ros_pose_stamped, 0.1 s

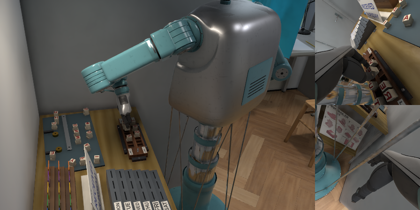R 161 -151 -5, -11 -10 -99, 76 63 -15, 96, tips 15 -12 123, 21 106 124, 4 106 125. L 250 271 76, -10 -17 -98, 88 -48 -1, 5, tips 17 -32 124, 16 -59 125, 7 -45 62. Base. Camera -578 987 869, 57 -63 -53, -71 -70 7
right_pose: {position: {x: 0.1609, y: -0.1507, z: -0.0049}, orientation: {x: -0.423, y: -0.903, z: 0.068, w: 0.030}}
right_gripper: {position: 0.0960}
right_thumb: {thumb_x: 0.0150, thumb_y: -0.0120, thumb_z: 0.1231}
right_index: {index_x: 0.0212, index_y: 0.1056, index_z: 0.1242}
right_middle: {middle_x: 0.0040, middle_y: 0.1063, middle_z: 0.1253}
left_pose: {position: {x: 0.2497, y: 0.2710, z: 0.0757}, orientation: {x: 0.856, y: 0.508, z: -0.086, w: 0.048}}
left_gripper: {position: 0.0054}
left_thumb: {thumb_x: 0.0168, thumb_y: -0.0318, thumb_z: 0.1243}
left_index: {index_x: 0.0160, index_y: -0.0593, index_z: 0.1254}
left_middle: {middle_x: 0.0068, middle_y: -0.0453, middle_z: 0.0623}
base: {forward: 0.0000, left: 0.0000, turn_left: 0.000}

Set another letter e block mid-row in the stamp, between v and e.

right_pose: {position: {x: 0.1608, y: -0.1507, z: -0.0049}, orientation: {x: -0.423, y: -0.903, z: 0.068, w: 0.030}}
left_pose: {position: {x: 0.2490, y: 0.2710, z: 0.0683}, orientation: {x: 0.859, y: 0.500, z: -0.097, w: 0.051}}
left_gripper: {position: 0.0000}
left_thumb: {thumb_x: 0.0184, thumb_y: -0.0461, thumb_z: 0.1201}
left_index: {index_x: 0.0187, index_y: -0.0452, index_z: 0.1203}
left_middle: {middle_x: 0.0068, middle_y: -0.0453, middle_z: 0.0622}
base: {forward: -0.0003, left: 0.0000, turn_left: 0.000}
